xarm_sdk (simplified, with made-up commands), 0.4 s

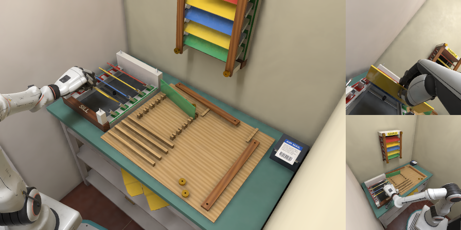R 654 141 160, 63 -18 -76, 73 -18 65, 0, tips 21 56 176, 33 76 178, 9 76 178, -15 61 79, -31 60 72. Base. Camera -129 -638 1034, 64 28 -72, 42 -91 2
arm.set_servo_cartesian([653.7, 140.9, 159.9, 139.2, 1.1, 75.2])
arm.set_gripper_position(0)
arm.move_thumb(20.7, 55.7, 175.8)
arm.move_index(33.1, 75.9, 177.9)
arm.move_middle(8.6, 75.7, 177.8)
arm.move_ring(-14.5, 60.8, 79.5)
arm.move_little(-31.4, 59.6, 72.1)
base.move(0.0, 0.0, 0.0)

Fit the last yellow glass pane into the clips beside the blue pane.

arm.set_servo_cartesian([659.4, 141.6, 156.0, 139.9, 1.8, 74.7])
arm.move_thumb(24.1, 88.8, 160.9)
arm.move_index(29.5, 59.6, 170.3)
arm.move_middle(7.5, 58.7, 168.5)
arm.move_ring(-14.9, 61.1, 79.3)
arm.move_little(-30.8, 59.6, 72.0)
base.move(0.1, -0.1, 0.0)
